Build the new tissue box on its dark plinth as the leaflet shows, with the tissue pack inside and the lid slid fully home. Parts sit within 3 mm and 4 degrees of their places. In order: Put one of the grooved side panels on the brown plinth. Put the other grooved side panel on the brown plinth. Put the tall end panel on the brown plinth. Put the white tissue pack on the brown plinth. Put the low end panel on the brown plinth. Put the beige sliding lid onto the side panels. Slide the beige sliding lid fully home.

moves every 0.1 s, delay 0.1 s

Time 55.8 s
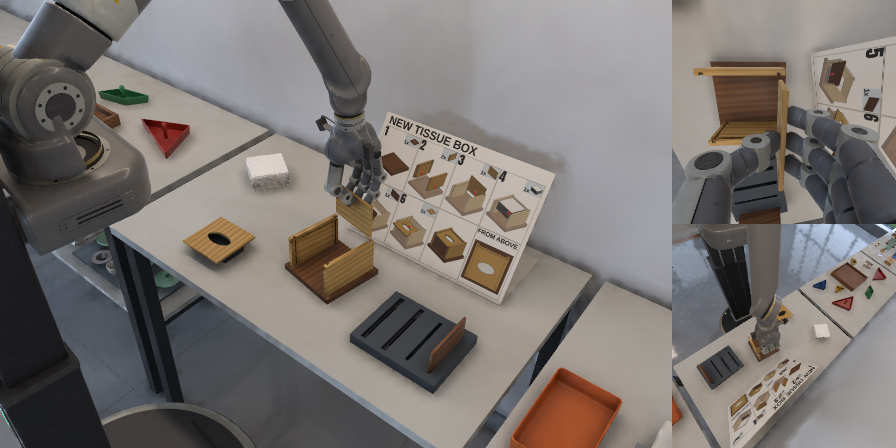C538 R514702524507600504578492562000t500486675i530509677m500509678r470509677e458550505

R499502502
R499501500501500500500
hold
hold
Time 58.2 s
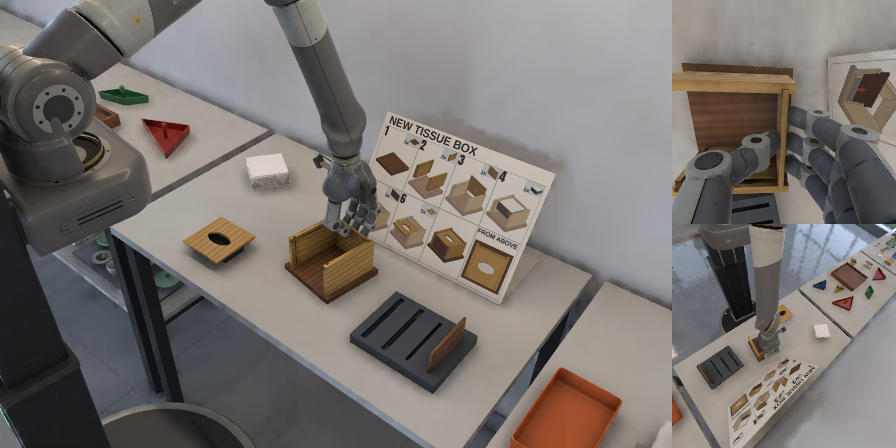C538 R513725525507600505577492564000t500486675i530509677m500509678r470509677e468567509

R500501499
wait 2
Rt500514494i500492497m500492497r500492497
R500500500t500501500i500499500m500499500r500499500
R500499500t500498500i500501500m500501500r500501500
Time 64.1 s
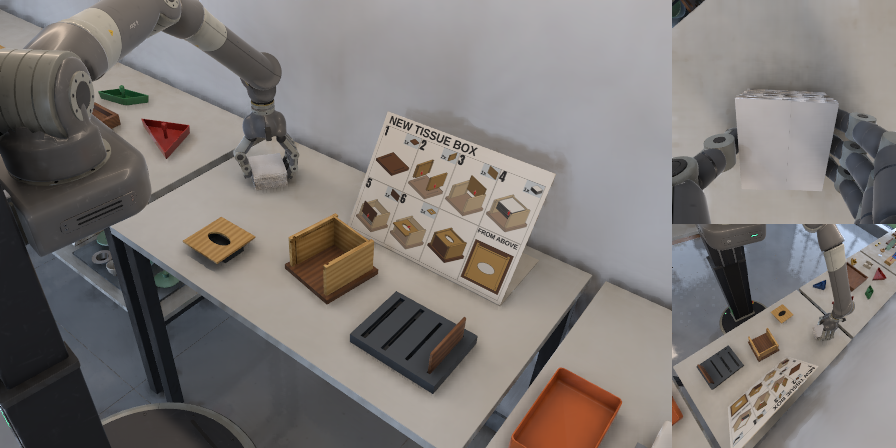C538 R458740609500600500596501526084t500446676i530553678m500553678r470552678e415608547

R500480500t500505500i500496500m500496500r500496500
R500482499t500502500i500498500m500498500r500498500
R500490499t500501500i500499500m500499500r500499500
Rt500501500
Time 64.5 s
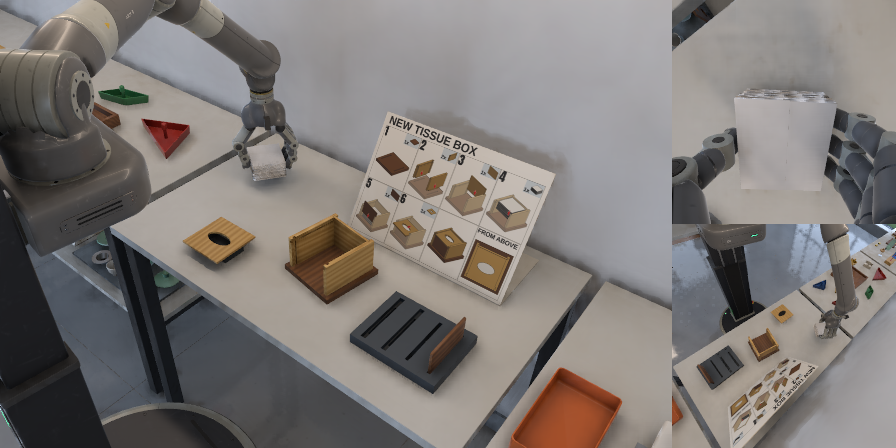C538 R458732610500600500596500526086t500444676i530553678m500553678r470552678e414601547

R501500500t500501500i500499500m500499500r500499500
Rt500501500i500499500m500499500r500499500
Rt500501500i500501500m500501500r500500499
hold
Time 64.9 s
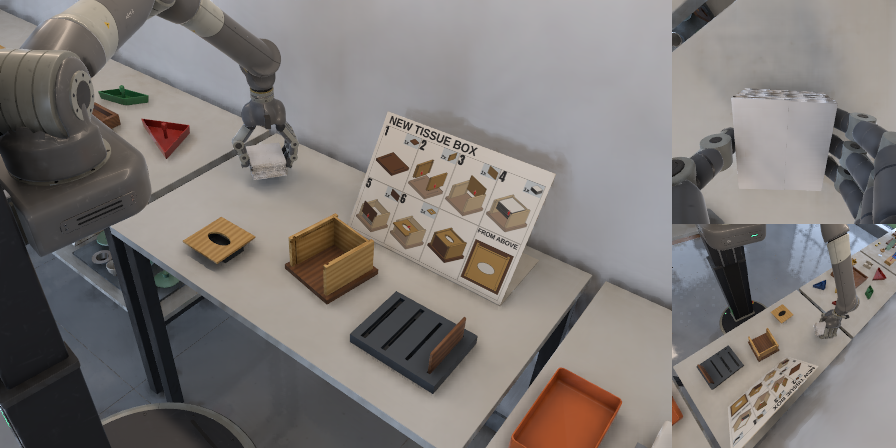C538 R458732609499600500596501526089t500441676i530554678m500553678r470553678e414600547

R500493500
R500481500t500501500i500499500m500499500r500499500
R500468498
R502460493t500502500
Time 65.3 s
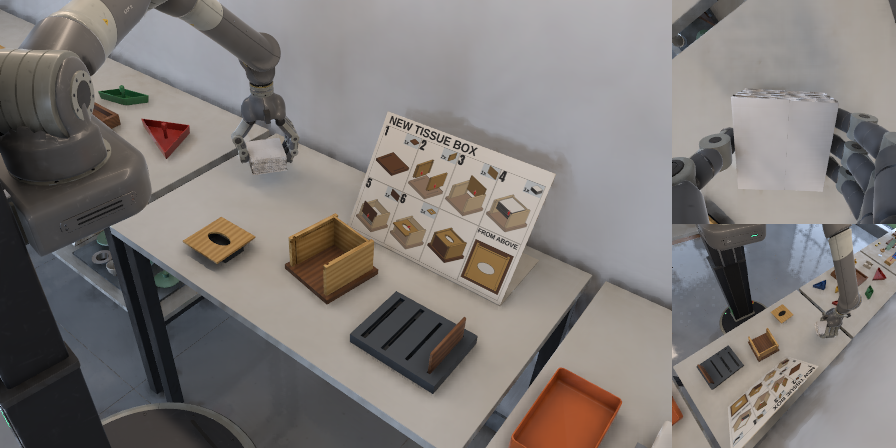C538 R459726609500600500596500527092t500440676i530555678m500555678r470555677e414597547

R506462484500498500500t500503500
R511473471500496500500t500504500i500498500m500498500
R515486459499495500500
R519495450499494501500e512472489
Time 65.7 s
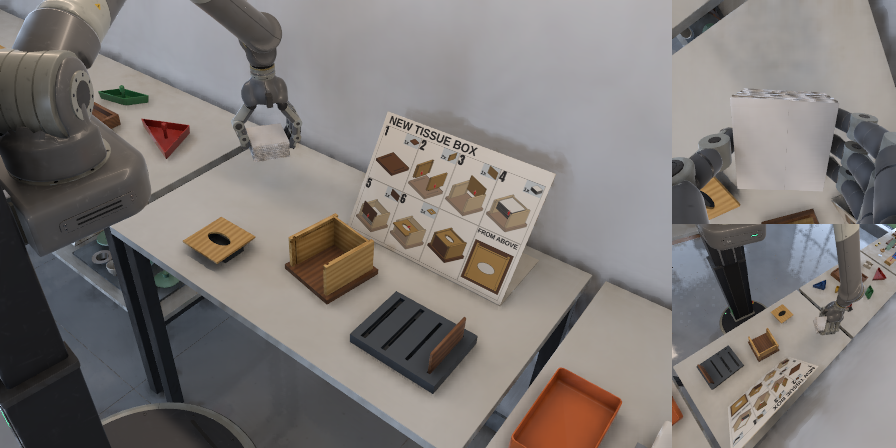C538 R462712600500600501595500530092t500440676i530555678m500555678r470555678e413580544

R521499445499493501500
R522500442499493500500r500498501
R522499441499493500500
R522499441499493500500r500497500
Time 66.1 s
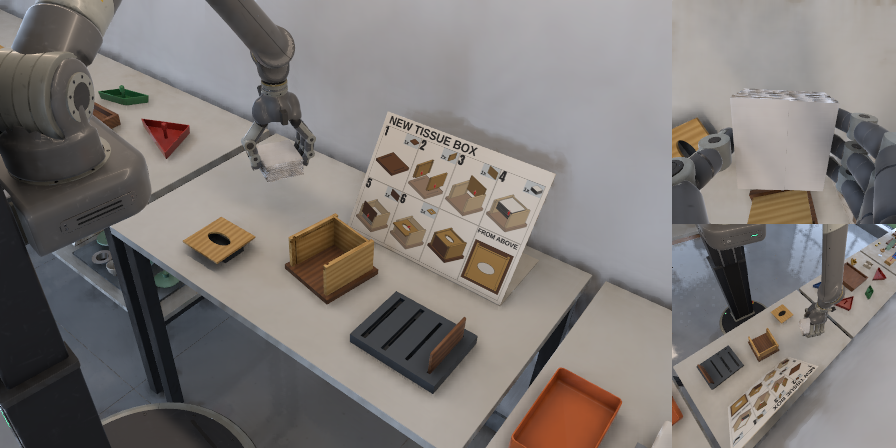C538 R470712579500600501592500539092t500440676i530555678m500555678r470555678e421567538

R522500441499493500500t500505500m500497500
R522500441499493500500t500506500i500497500
R522500442500493500500
R522500441500493500500t500505500
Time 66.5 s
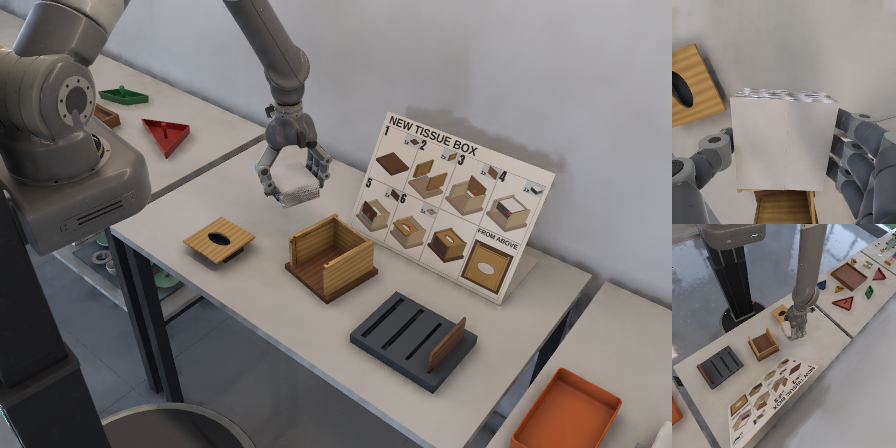C538 R481712549500600500586500551092t500440676i530555678m500555678r470555678e435558528

R522499441499494501500
R522499442499494501500t500504500i500498500m500498500r500498500
R520500445499493500500
R518500451499494500500
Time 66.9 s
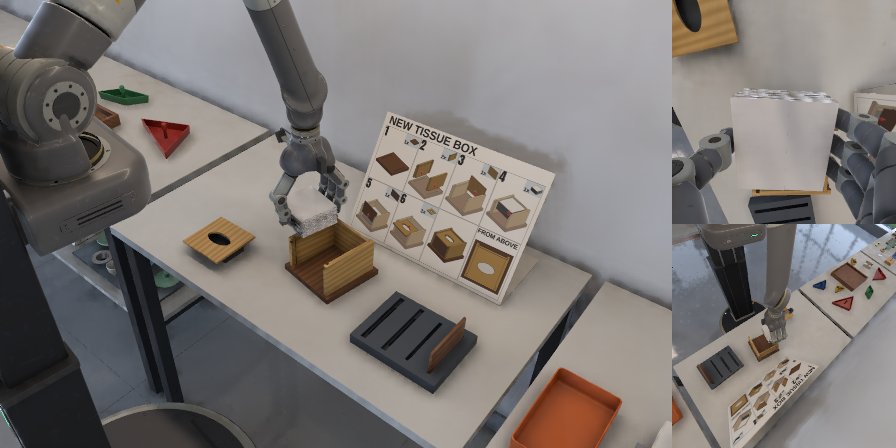C538 R490712523500600500580500559091t500440676i530555678m500555678r470555678e452552513

R514502463500496500500t500503500
R507506479500498500500
R503507490
hold
